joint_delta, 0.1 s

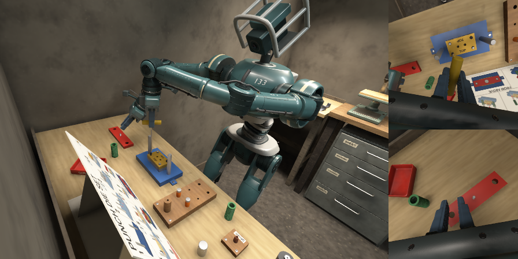R joints 75 65 -87 115 -139 76 84, 513 -340 99, 56 -27 -79, -44 -90 0, 18. L joints 97 -16 -85 49 -87 97 -144, 484 -136 209, 0 0 -100, 48 88 0, 16. Torso joints 428. Base. Camera 832 463 594, -60 -62 -50, -76 64 11

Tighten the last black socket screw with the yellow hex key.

R500501500500500499500500 L498495496493500494665484 B500500500
